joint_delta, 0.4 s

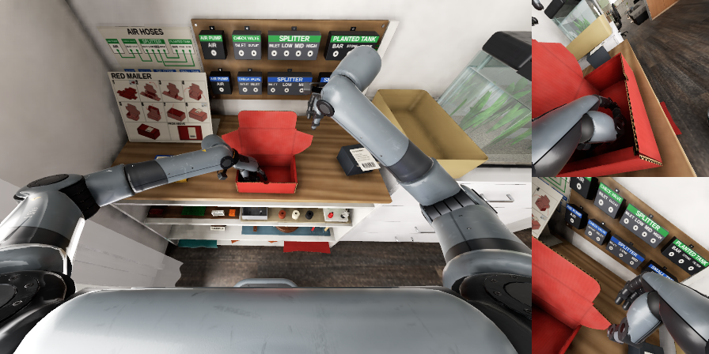R joints 40 44 -29 116 38 -92 53, 602 -155 1059, -1 7 -100, 100 -3 -1, 36, tips 17 21 124, 26 72 125, 6 73 125, -15 73 121. L joints 48 50 -69 100 77 -44 -21, 534 66 814, -2 4 -100, -28 96 4, 0, tips 36 -77 94, 30 -111 120, 6 -40 65, -13 -38 59. Torso joints 680. Base. Head 0 55. Camera 119 0 1424, 57 0 -82, 0 -100 0

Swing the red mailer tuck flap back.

R560445452440485488522501t500500500i500500501m500499500r500500500 L507487484486480483517500t500499500i499510503m500500500r500500500 B500500500
